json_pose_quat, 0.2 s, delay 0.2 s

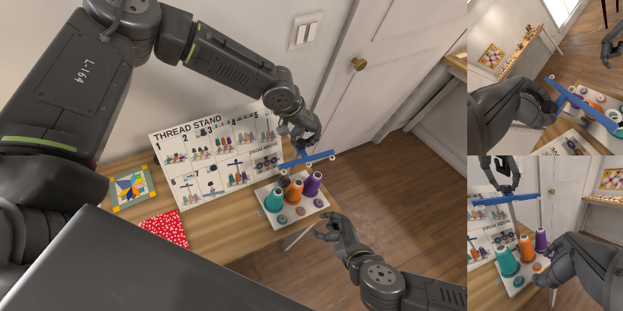R 365 -120 158, 18 63 -76, 96 -27 0, 24, tips 12 13 104, 12 64 105, 5 36 63, -8 34 55, -18 33 50. L 524 -5 269, 0 2 -100, -44 90 2, 23, tips 14 -22 104, 20 -58 105, 5 -57 105, -8 -34 48, -18 -35 43. Base. Head 23 56. Camera 119 26 740, 51 22 -83, 39 -92 0
{"right": {"position": [0.365, -0.120, 0.158], "rotation": [0.209, -0.747, -0.568, -0.277], "gripper": 0.024, "thumb": [0.012, 0.013, 0.104], "index": [0.012, 0.064, 0.105], "middle": [0.005, 0.036, 0.063], "ring": [-0.008, 0.034, 0.055], "little": [-0.018, 0.033, 0.050]}, "left": {"position": [0.524, -0.005, 0.269], "rotation": [0.003, -0.225, 0.974, 0.009], "gripper": 0.023, "thumb": [0.014, -0.022, 0.104], "index": [0.020, -0.058, 0.105], "middle": [0.005, -0.057, 0.105], "ring": [-0.008, -0.034, 0.048], "little": [-0.018, -0.035, 0.043]}, "base": [0.000, 0.000, 0.000], "head": [0.400, 0.976]}

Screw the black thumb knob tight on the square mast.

{"right": {"position": [0.365, -0.118, 0.158], "rotation": [0.208, -0.747, -0.568, -0.276], "gripper": 0.025}, "left": {"position": [0.524, -0.004, 0.269], "rotation": [0.000, 0.209, 0.978, 0.003], "gripper": 0.009, "thumb": [0.013, -0.030, 0.102], "index": [0.019, -0.053, 0.104], "middle": [0.005, -0.053, 0.103], "ring": [-0.008, -0.035, 0.048], "little": [-0.018, -0.034, 0.044]}}
